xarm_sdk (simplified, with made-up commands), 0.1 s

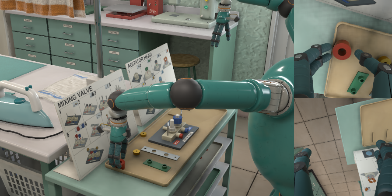R 453 -273 323, 0 0 -100, 0 100 0, 126, tips 0 -75 146, 12 74 147, -12 74 147. L 445 513 39, -1 2 -100, 33 -95 -2, 47, tips 0 33 146, 12 -31 147, -12 -32 147. Base. Camera -342 1385 798, 55 -73 -40, -80 -61 0
right.set_servo_cartesian([453.0, -273.2, 322.9, 180.0, 0.1, 180.0])
right.set_gripper_position(850)
right.move_thumb(0.0, -74.9, 145.6)
right.move_index(11.5, 73.6, 146.7)
right.move_middle(-11.5, 73.6, 146.7)
left.set_servo_cartesian([445.2, 512.6, 38.7, -178.7, 0.1, 19.0])
left.set_gripper_position(316)
left.move_thumb(0.0, 32.5, 145.8)
left.move_index(11.5, -31.2, 146.9)
left.move_middle(-11.5, -31.6, 146.7)
base.move(0.0, 0.0, 0.0)

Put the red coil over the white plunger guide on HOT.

right.set_servo_cartesian([452.7, -273.2, 323.5, 180.0, 0.2, 180.0])
left.set_servo_cartesian([445.2, 512.6, 30.7, -178.8, 0.1, 19.0])
left.set_gripper_position(318)
left.move_thumb(0.0, 32.6, 145.8)
left.move_index(11.5, -31.8, 146.8)
left.move_middle(-11.5, -32.2, 146.7)
